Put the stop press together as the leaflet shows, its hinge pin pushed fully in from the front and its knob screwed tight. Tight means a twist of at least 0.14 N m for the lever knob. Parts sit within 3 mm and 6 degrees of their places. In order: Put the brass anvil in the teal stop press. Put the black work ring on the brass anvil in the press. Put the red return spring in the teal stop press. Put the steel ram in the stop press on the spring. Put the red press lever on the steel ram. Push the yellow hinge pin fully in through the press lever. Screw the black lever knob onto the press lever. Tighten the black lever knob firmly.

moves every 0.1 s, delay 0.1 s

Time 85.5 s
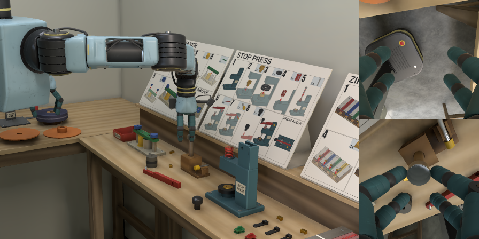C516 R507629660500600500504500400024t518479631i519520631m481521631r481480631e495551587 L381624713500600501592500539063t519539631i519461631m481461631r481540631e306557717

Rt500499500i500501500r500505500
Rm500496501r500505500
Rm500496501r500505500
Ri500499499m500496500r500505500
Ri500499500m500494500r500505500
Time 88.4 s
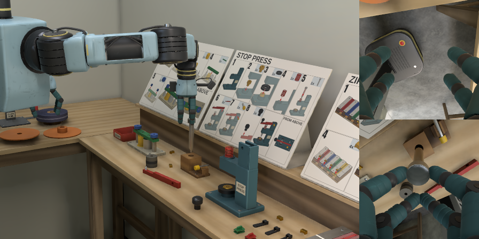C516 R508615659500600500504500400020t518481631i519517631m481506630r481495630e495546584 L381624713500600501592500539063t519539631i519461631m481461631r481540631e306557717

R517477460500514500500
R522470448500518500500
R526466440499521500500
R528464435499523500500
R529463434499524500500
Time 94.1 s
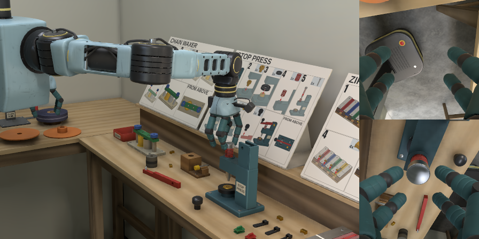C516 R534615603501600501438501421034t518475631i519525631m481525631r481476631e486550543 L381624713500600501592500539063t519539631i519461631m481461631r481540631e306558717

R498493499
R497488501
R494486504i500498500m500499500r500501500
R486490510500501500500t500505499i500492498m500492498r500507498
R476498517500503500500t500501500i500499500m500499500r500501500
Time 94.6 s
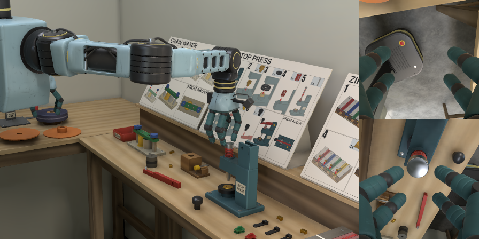C516 R533612604501600501438501421033t518475631i519524631m481524631r481476631e486550542 L382624713500600501592500539063t519539631i519461631m481461631r481540631e306558717

R464512526500504501500t500506499i500491498m500491498r500509498
R454524534500505501500t500499501i500502501m500502501r500498501
R447534539500506501500
R444538542500506501500i500504501
R443539543500507501500
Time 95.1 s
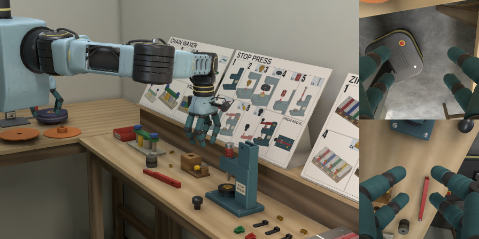C516 R517619616500600500433500426028t518478631i519522631m481521631r481479631e487551545 L381624713500600501592500539063t519539631i519461631m481461631r481540631e306558717

R443539542501507500500e515505535
R445539540501506500500
R449539537501505500500
R458536530501504501500
R469532522501504501500
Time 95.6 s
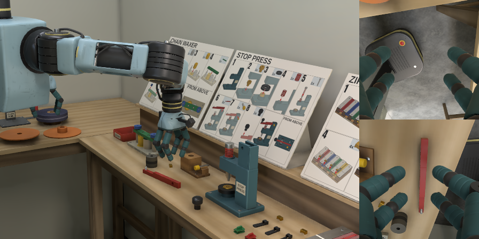C516 R495636632500600499427500432029t518477631i519523631m481523631r481477631e493553559 L381624713500600501592500539063t519539631i519461631m481461631r481540631e306558717

R481525513
R490517506
R496509502
hold
hold
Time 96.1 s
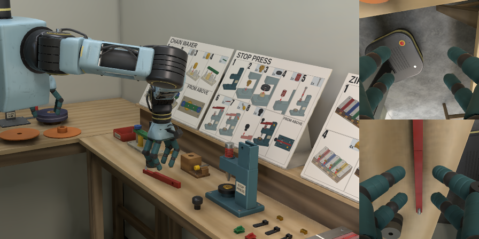C516 R489644637500600500425500434029t518477631i519523631m481523631r481477631e494557567 L381624713500600501592500539063t519539631i519461631m481461631r481540631e306558717

hold
hold
hold
R500500499
hold
R501500499
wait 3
R499502499t500502500i500499500m500499500r500501500
R499506499t500505498i500493498m500494498r500506498
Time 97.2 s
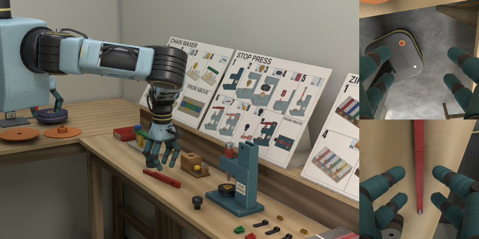C516 R489644637500600500425500434029t518477631i519523631m481523631r481477631e494557567 L381624713500600501592500539063t519539631i519461631m481461631r481540631e306558717

R499514499499500499500t500503500i500497500m500497500r500504500
R499520499t500504499i500494499m500494499r500506499
R499522499t500503501i500497501m500497501r500502501
R499521499t500502499i500496499m500497499r500503499
R499516499t500506498i500490497m500491497r500509497
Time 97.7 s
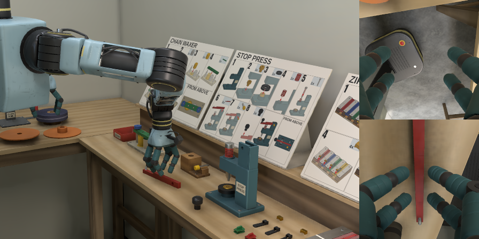C516 R489650637500600499425500434018t518482631i519517631m481517630r481483630e494559569 L381624713500600501592500539063t519539631i519461631m481461631r481540631e306558717

R500510499t500504500i500496500m500496500r500504500
R500505499t500502501i500498501
Rt500498501i500501501m500502501r500498501
Rt500503498i500493497m500494497r500506497
Rt500508496i500486493m500487494r500513494
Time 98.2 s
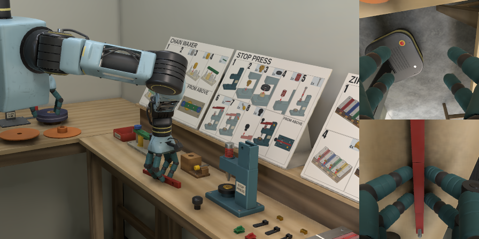C516 R489655637500600499425500434011t518486631i519513631m481513630r481486630e494561571 L381624713500600501592500539063t519539631i519461631m481461631r481540631e306558717

Rt500510496i500483492m500484493r500516493
Ri500485493
R499497499
R499496499
R499491499
R499486499
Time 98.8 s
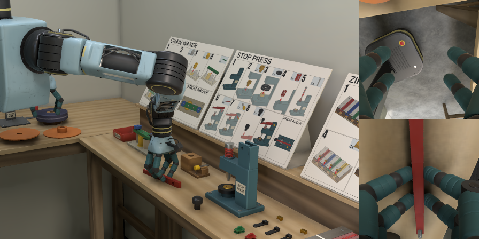C516 R489655637500600499425500434007t518488629i519511629m481511629r481488629e494561570 L381624713500600501592500539063t519539631i519461631m481461631r481540631e306558717

R499481500
R499478499
R499480500
R500484499
hold
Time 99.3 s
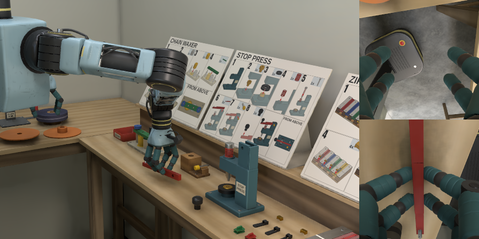C516 R489648637500600500425500434007t518488629i519511629m481511629r481488629e494559568 L381624713500600501592500539063t519539631i519461631m481461631r481540631e306558717

hold
R499498500
hold
hold
hold
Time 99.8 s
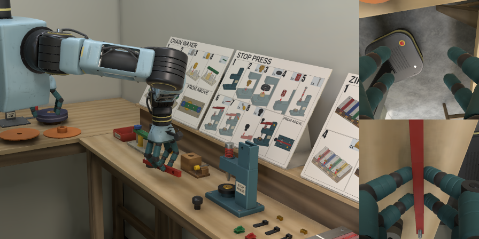C516 R489646637500600500425500434007t518488629i519511629m481511629r481488629e494558568 L381624713500600501592500539063t519539631i519461631m481461631r481540631e306558717

R501493497
R504485495
R509471492500501500500e499486487
R513459488500502500500
R518446485500503500500
R521438482500504500500
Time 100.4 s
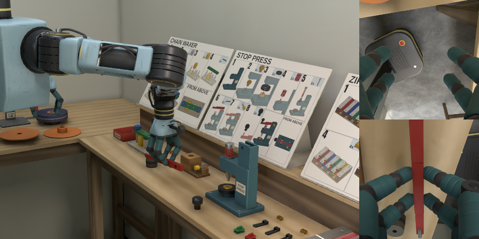C516 R491639635500600500425500434007t518488629i519511629m481511629r481488629e494555564 L381624713500600501592500539063t519539631i519461631m481461631r481540631e306558717

R525435479500504500500
R528437476500504500500
R534445472500504501500
R541455467500504501500
R548466461500504500500
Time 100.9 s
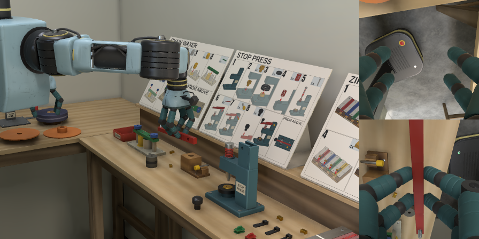C516 R502614626500600500421501439007t518488629i519511629m481511629r481488629e490550551 L381624713500600501592500539063t519539631i519461631m481461631r481540631e306558717

R554474456499505500500
R557479453499505500500
R557482453499504500500
R553486455500504499500
R548490460500503499500
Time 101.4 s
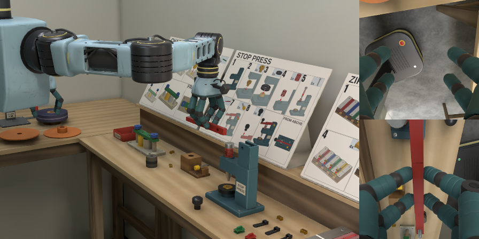C516 R524604610499600500417499444007t518488629i519511629m481511629r481488629e486549543 L382624713500600501592500539063t519539631i519461631m481461631r481540631e306558717

R537497468499503499500
R526503478499502499500
R514506487
R506507494
hold
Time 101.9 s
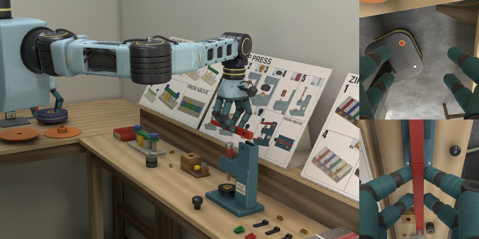C516 R539603598499600500415500447007t518488629i519511629m481511629r481488629e486550542 L382624713500600501592500539063t519539631i519461631m481461631r481540631e306558717

hold
Ri500487494r500515493
R499499500
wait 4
R497497500
hold
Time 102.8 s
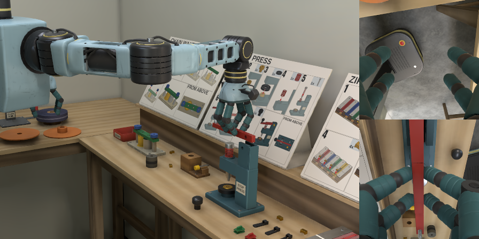C516 R539605597500600500415500447007t518488629i519511629m481511629r481488629e486550542 L382624713500600501592500539063t519539631i519461631m481461631r481540631e306558717

hold
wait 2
R499499500
R499500500500501500500
R498502499
R498503499500502500500
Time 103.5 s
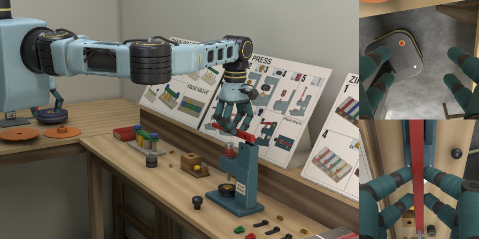C516 R539605597500600500415500447007t518488629i519511629m481511629r481488629e486550542 L382624713500600501592500539063t519539631i519461631m481461631r481540631e306558717

R498503499
R499503499
R499503500
R498504500
R498505500
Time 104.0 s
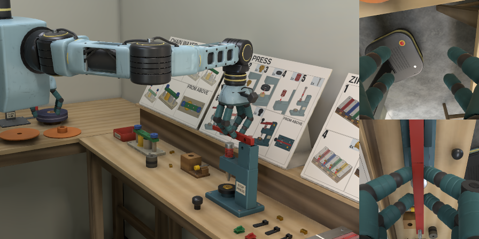C516 R539607597500600500414500448007t518488629i519511629m481511629r481488629e485550542 L382624713500600501592500539063t519539631i519461631m481461631r481540631e306558717

R498507499
R499509499
R499510499
R499507499
R500504498500500500500
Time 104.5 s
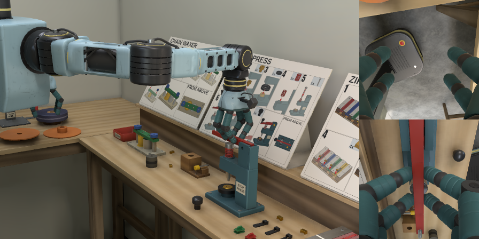C516 R539611597500600500414500448007t518488629i519511629m481511629r481488629e486551542 L382624713500600501592500539063t519539631i519461631m481461631r481540631e306558717

hold
R499500498
hold
R499499499
hold
hold
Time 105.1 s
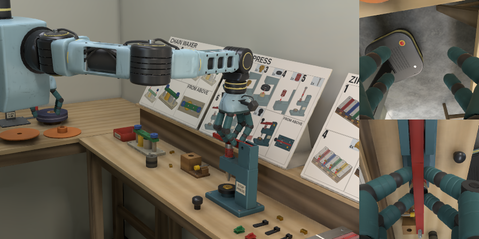C516 R539612597500600500414500448007t518488629i519511629m481511629r481488629e486551542 L382624713500600501592500539063t519539631i519461631m481461631r481540631e306558717

hold
Rt500504499i500493498m500493497r500508497
Rt500499500i500499500m500500501r500499500
Rt500498500i500502500m500502500r500498500
Rt500496500i500504500m500504500r500496500
hold
Ri500503500
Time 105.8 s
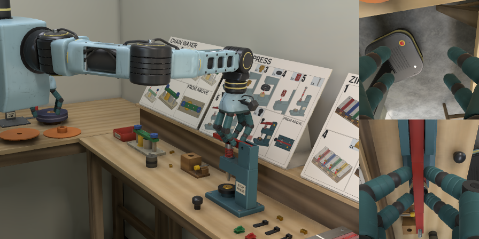C516 R539612596500600500414500448012t518485630i519513630m481514630r481486630e486551542 L381624713500600501592500539063t519539631i519461631m481461631r481540631e306558717

Rt500498501i500504501m500503501r500497501
Rt500498501i500504501m500503501r500497501
Rt500498501i500504501m500504501r500497501
hold
Rt500499500
Rt500499500
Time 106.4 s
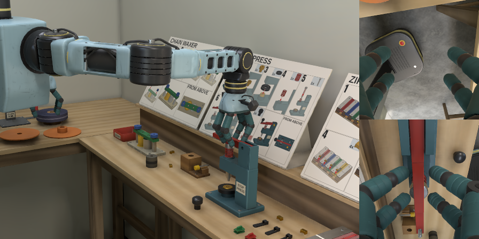C516 R539612597500600500414500448022t518481631i519519631m481519631r481481631e486551542 L382624713500600501592500539063t519539631i519461631m481461631r481540631e306558717

hold
Rr500499500
hold
R499497500
R499493500
R498486501500501500500
R496480504500503501500t500501500i500498500m500499500r500501500
R491475514499509502500t501500500i500501500m500500501
R485473525498516504500i500501500m500500501e509490516 Le501500501
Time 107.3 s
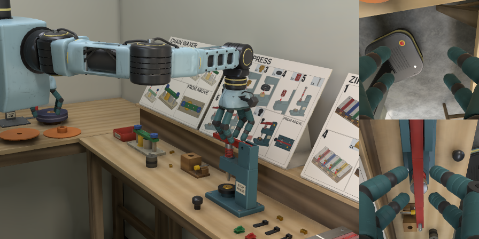C516 R539608597499600500414499449023t518480631i519519631m481520631r481480631e486550542 L382624713500600501592500539063t519539631i519461631m481461631r481540631e306558717

R477475539498524507500i500501500m500501500
R471480551498531509500m500500499
R465487560498536511500t499500500
R463493564499539512500
R463501563500540512500
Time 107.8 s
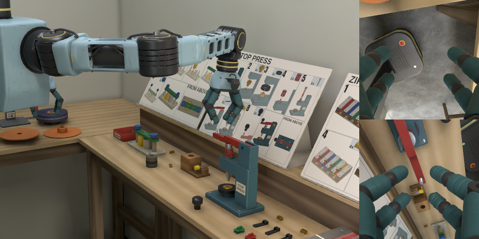C516 R530599613490600499402490480023t519480631i519520631m481520631r481481631e490547551 L382624713500600501592500539063t519539631i519461631m481461631r481540631e306558717

R465508559502541512500
R471522547503541512500
R478536535505541511500
R487554520507541511500
R493566508508540510500e498517489
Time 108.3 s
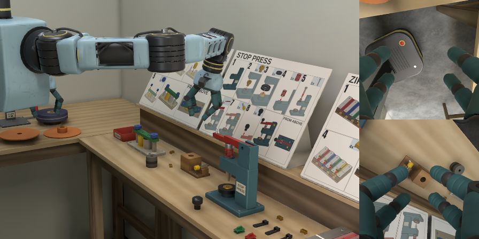C516 R517604635477597510410475535023t518480631i519520631m481519631r481481631e493548562 L381624713500600501592500539063t519539631i519461631m481461631r481540631e306557717

R497573501508539509500
R498572499507536508500
R497564500506529506500
R497552501505522504500
R496536502
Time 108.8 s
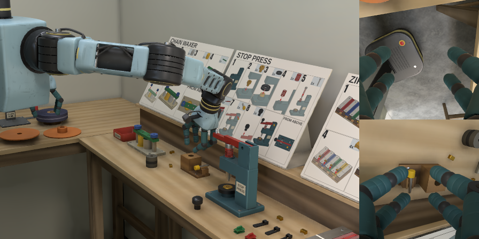C516 R515632639475592531443460572023t518480631i519520631m481519631r481481631e493555559 L381624713500600501592500539063t519539631i519461631m481461631r481540631e306557717

R497523502502507500500
R498512501
hold
hold
hold
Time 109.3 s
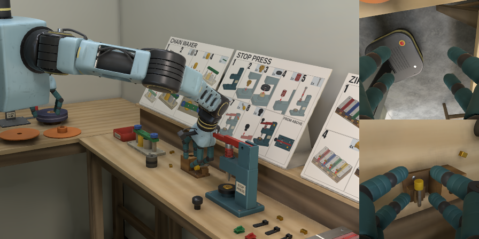C516 R514642640477590536452457577023t518480631i519520631m481519631r481481631e492558560 L381624713500600501592500539063t519539631i519461631m481461631r481540631e306557717

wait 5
R499502501
R498506502
R496512505
R494516507
R494518508501500500500
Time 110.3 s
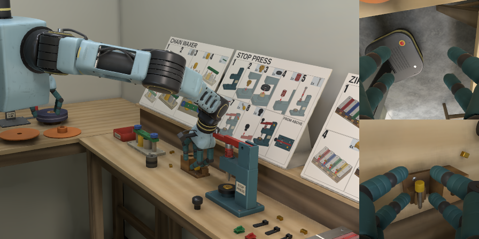C516 R514644640477590536452457577023t518480631i519520631m481519631r481481631e493559561 L381624713500600501592500539063t519539631i519461631m481461631r481540631e306557717

R494517507
R496513505
R497508503
R498504501500500500500
hold
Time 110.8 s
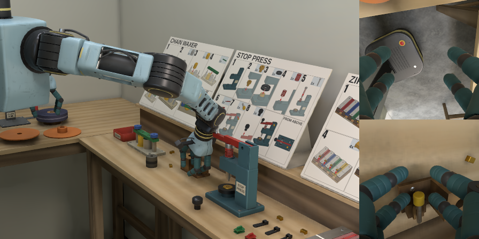C516 R512650643477590537452457576023t518480631i519520631m481519631r481481631e493562564 L381624713500600501592500539063t519539631i519461631m481461631r481540631e306557717

hold
Rt500505500i500495500m500496500r500504500
hold
Rt500505500i500495500r500504500
Rt500505500i500495500m500496500r500504500
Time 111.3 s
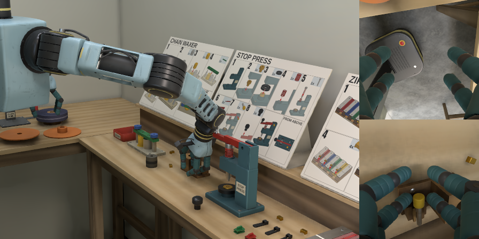C516 R512651643477590537452457576015t518485631i519516631m481516631r481484631e493562565 L381624713500600501592500539063t519539631i519461631m481461631r481540631e306557717

Rt500505500i500495500r500504500
Rt500505500i500495500m500496500r500504500
Rt500505500i500495500m500501500r500499500
Rt500505500i500495500m500501500
Rt500505500i500495500
